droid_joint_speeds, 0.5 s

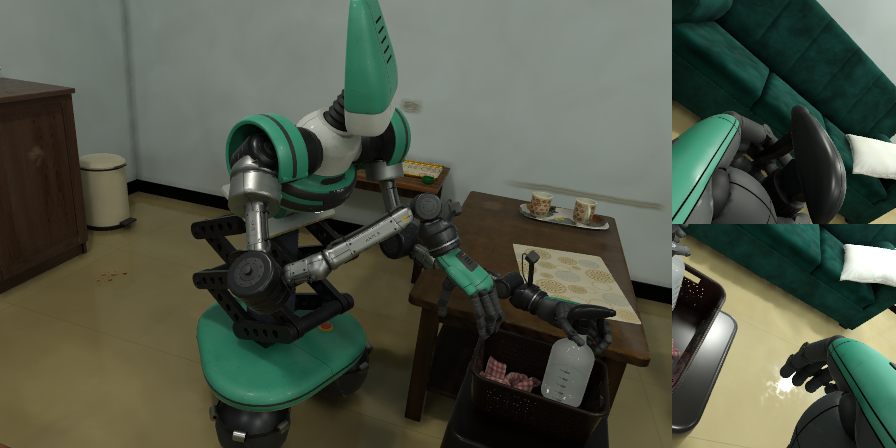R joints 74 36 -35 113 36 -93 37, 640 -147 685, 0 0 -100, 99 10 0, 73, tips 15 3 124, 21 91 125, 4 91 125, -12 91 122, -28 92 108. L joints 49 -4 -5 77 -3 -14 84, 816 106 605, 72 -67 -18, -68 -73 -1, 39, tips 14 -16 124, 21 -73 125, 4 -67 125, -12 -66 121, -28 -71 110. Torso joints 13. Base. Camera 955 -940 1183, -58 72 -38, 76 65 8

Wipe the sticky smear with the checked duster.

[0.00, 0.00, 0.00, 0.00, 0.00, 0.00, 0.00, 0.24, 0.000, 0.000, 0.000, 0.000, 0.000, 0.000, 0.000, 0.000, 0.000, 0.000, 0.000, 0.000, 0.000, 0.000, 0.000, 0.06, 0.45, -0.32, 0.57, -0.20, -0.61, 0.75, 0.77, 0.002, -0.004, -0.001, 0.000, 0.000, 0.000, 0.000, 0.000, 0.000, 0.000, 0.000, 0.000, 0.000, 0.000, 0.000, 0.001, 0.000, 0.000, 0.000]
